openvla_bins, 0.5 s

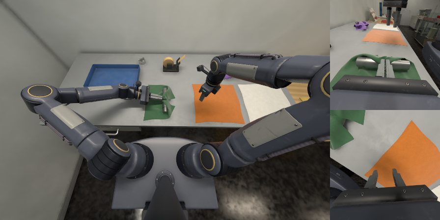R 225 -77 630, 0 45 89, 72 -62 32, 42. L -31 -76 694, 95 14 28, 0 89 -45, 3. Base. Head 0 63. Camera 1488, 0 -45 -89

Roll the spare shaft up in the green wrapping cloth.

86 137 132 128 99 68 98 128 128 128 128 128 128 13 128 128 128 128 128
